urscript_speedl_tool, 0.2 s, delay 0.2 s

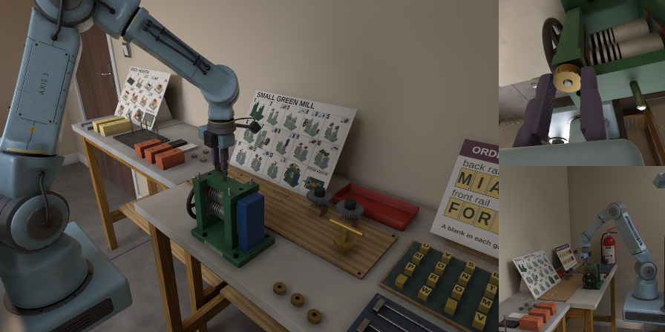R -71 338 733, -1 100 1, 65 1 -76, 25. Base. Camera 1369, 0 42 91, 100 1 0

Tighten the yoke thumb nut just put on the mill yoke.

speedl(in_tool([0.001, 0.012, -0.005, 0.01, 0.02, -0.12]), a=5)
rq_move(113)
set_base([0.000, 0.000, 0.00])
